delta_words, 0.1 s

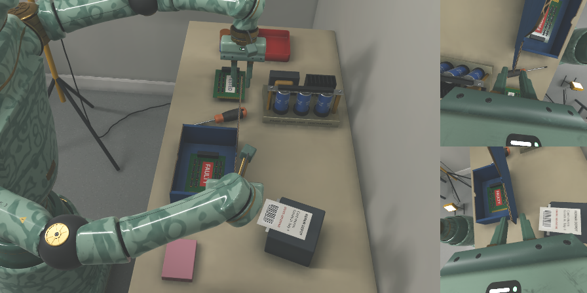R 51 777 570, 4 75 66, 100 1 -8, 26. L 76 756 904, 0 98 -17, -100 1 7, 25. Base. Camera 951, 2 75 67, 100 -3 0

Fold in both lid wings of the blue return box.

R right 1 down 11 away 15 tipaway 0 L left 1 down 6 near 13 tipaway 0
